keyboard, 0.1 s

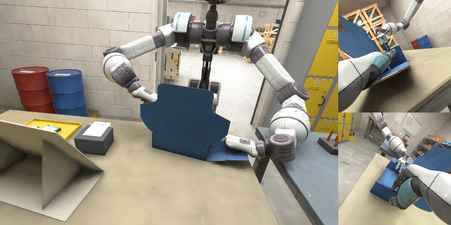R -36 404 733, 15 99 -7, 93 -17 -31, 23, tips 21 35 154, 30 79 154, 6 78 152. L 254 517 640, -46 86 23, 83 50 -24, 33, tips 72 -128 92, 37 -176 120, 6 -188 127. Base. Camera 498, 3 44 90, 100 -6 0

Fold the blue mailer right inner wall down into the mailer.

R> z2 L> x15 index 1 0 -1
